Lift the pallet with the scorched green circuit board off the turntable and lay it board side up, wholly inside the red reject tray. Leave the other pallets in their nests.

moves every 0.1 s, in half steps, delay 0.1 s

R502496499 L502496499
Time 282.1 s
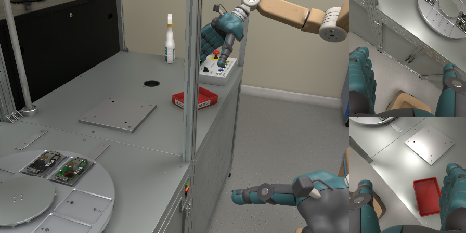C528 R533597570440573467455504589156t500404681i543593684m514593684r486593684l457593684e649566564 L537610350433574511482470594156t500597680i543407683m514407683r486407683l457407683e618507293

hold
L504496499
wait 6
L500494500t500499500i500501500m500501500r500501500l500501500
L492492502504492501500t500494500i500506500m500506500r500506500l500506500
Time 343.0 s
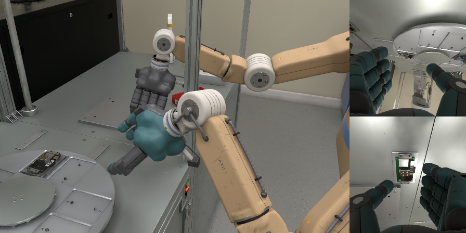C528 R478635514481598496476492403062t500454680i543542684m514542684r486542684l457542684e571593513 L471614423437567539463519409083t500557681i543448683m514448683r486448683l457448683e555622350

R501510502t500512500i500488500m500488500r500488500l500488500
R503512501t500512500i500488500m500488500r500488500l500488500
R503512501t500512500i500494500m500494500r500494500l500494500
R503514501t500507500i500495500m500495500r500495500l500495500
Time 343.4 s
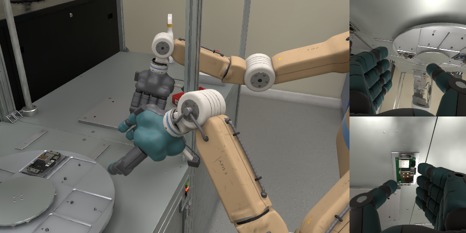C528 R478638514481598496476492403040t500464681i543530684m514530684r486530684l457530684e571593513 L471614423437567539463519409083t500557681i543448683m514448683r486448683l457448683e555622350

R501514504t500505500i500495500m500495500r500495500l500495500
R501512504t500501500i500499500m500499500r500499500l500499500
R503510503t500506498i500498499m500498499r500498499l500498499
R504508501500502500500t500503500i500498500m500498500r500498500l500498500
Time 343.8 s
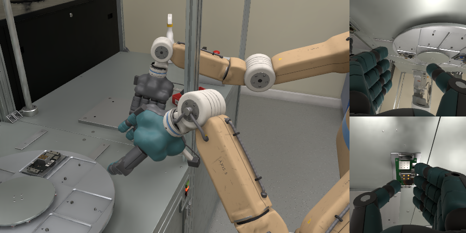C528 R477641514482598496476492403028t500471681i543524684m514524684r486524684l457524684e571593513 L471614423437567539463519409083t500557681i543448683m514448683r486448683l457448683e555622350

R504508501t500504499
R504508501t500507498i500496499m500496499r500496499l500496499
R504510501t500501500i500499500m500499500r500499500l500499500
R506508500
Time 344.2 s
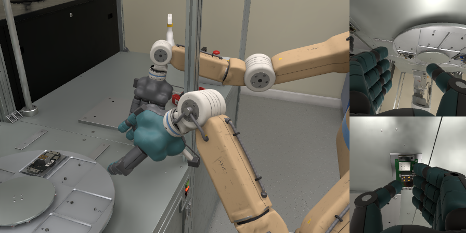C528 R476644515482598497475492403023t500474680i543522683m514522683r486522683l457522683e571593512 L471614423437567539463519409083t500557681i543448683m514448683r486448683l457448683e555622350

R506504500t500498501
R507502502i500501500m500501500r500501500l500501500
R507500502
hold
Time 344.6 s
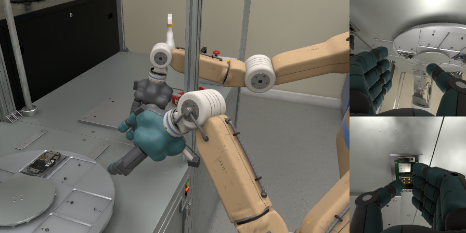C528 R476646515482598497475492403020t500475680i543522683m514522683r486522683l457522683e571594512 L471614423437567539463519409083t500557681i543448683m514448683r486448683l457448683e555622350

hold
Rt500502500i500498500m500498500r500498500l500498500
Rt500504500i500496500m500496500r500496500l500496500
hold
Rt500504500i500496500m500496500r500496500l500496500
Rt500504500i500496500m500496500r500496500l500496500
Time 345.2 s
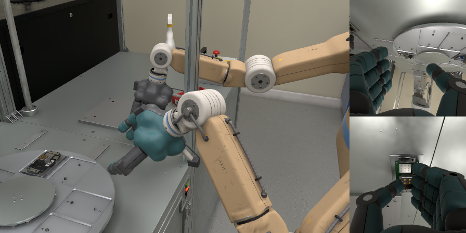C528 R476646515482598497475492403016t500477680i543519683m514519683r486519683l457519683e572594512 L471614423437567539463519409083t500557681i543448683m514448683r486448683l457448683e555622350

Rt500504500i500496500m500496500r500496500l500496500
Rt500504500i500496500m500496500r500496500l500496500
Rt500504500i500496500m500496500r500496500l500496500
Rt500504500i500496500m500496500r500496500l500496500
